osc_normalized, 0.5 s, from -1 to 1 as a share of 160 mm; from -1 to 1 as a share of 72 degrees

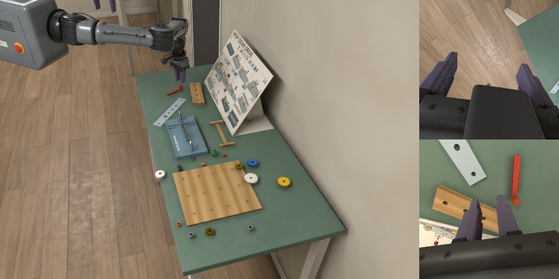R 439 -474 109, 0 0 -100, 32 95 0, 26. L 529 20 371, 0 0 -100, 0 -100 0, 94. Base. Camera -939 -1300 1067, 69 33 -65, 43 -90 0

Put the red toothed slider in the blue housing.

[0.332, 0.213, -0.184, 0.002, 0.006, -0.096, 0.46, 0.000, 0.000, 0.000, 0.000, 0.000, 0.000, -1.00, 0.000, 0.000, 0.000]
